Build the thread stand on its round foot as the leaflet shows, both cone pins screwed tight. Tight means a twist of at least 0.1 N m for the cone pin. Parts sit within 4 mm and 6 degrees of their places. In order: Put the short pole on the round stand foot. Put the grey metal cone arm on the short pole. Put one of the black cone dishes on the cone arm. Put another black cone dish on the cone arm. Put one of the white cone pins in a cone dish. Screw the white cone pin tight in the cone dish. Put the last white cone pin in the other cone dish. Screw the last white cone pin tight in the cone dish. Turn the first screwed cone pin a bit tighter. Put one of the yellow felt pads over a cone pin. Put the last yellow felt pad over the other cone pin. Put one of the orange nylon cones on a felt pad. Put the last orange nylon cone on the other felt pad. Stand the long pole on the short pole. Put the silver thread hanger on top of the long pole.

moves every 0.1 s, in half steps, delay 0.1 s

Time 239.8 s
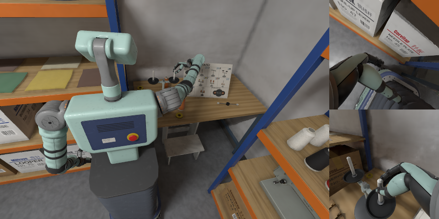C545 R530663518440572466450500587006t513529604i520548605m505548605e542647448 L383790392587543525550419468081t513510603i518411604m503411605e378692336

R502496495500530500500t504529485i496485493m500485492e495554476
R501496493500534500500
R499496494500536500500i498484493
R499498494498536501500
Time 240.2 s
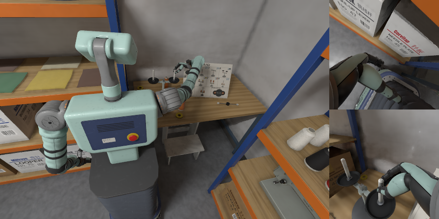C545 R530662518435573477467500594005t511530604i516549605m505548605e542657444 L383790392587543525550419468081t513510603i518411604m503411605e378692336

R499498494501536502500
R499496494501536502500t506525488i495487494
R499496494501534502500
R499496494500534500500t507526487i494486494m497483491e479534479
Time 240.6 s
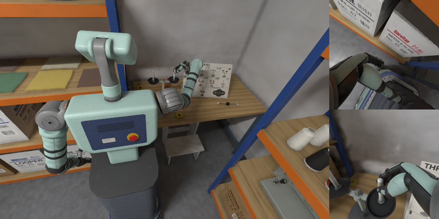C545 R530662518431572496494500600004t511531603i523547605m507549606e540667437 L383790392587543525550419468081t513510603i518411604m503411605e378692336

R499496494500536500500t508527487i496485493m497482490
R497498495501536502500t509527486i496484492
R497496495501536502500
R497496495500536500500m496480488
